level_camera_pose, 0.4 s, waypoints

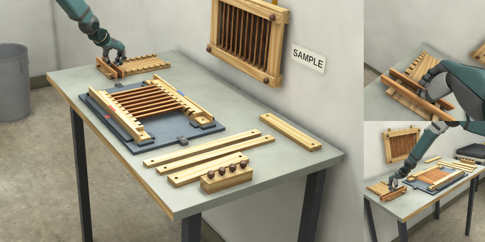R -262 738 1920, -13 96 23, 86 0 50, 11, tips 15 34 124, 21 60 125, 4 60 125. Base. Camera 763, 1 46 89, 100 -1 0
R435685730487596523586500550011t500500500i500500500m500500500 B500500500

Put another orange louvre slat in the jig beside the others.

R435684730486596524586500550001t500503500i500494500m500492500
